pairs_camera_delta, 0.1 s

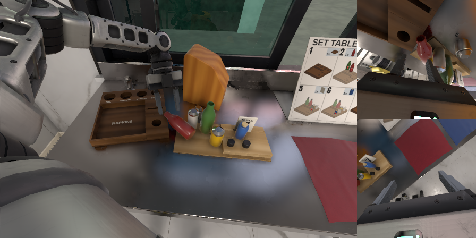R 383 100 200, 23 35 91, 85 39 -37, 110. L -32 -35 543, 14 95 26, 94 -22 27, 51. Base. Head 32 47. Camera 469, 0 -68 -73

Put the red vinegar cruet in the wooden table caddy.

R: position x=+0 y=+0 z=+0 | L: position x=+4 y=+0 z=+4 rotation rx=-5.5 ry=-5.5 rz=-4.4 grip=+5 | base forward=+0 left=+0 turn_left=+0.0 | head pan=-0.2 tilt=-0.1
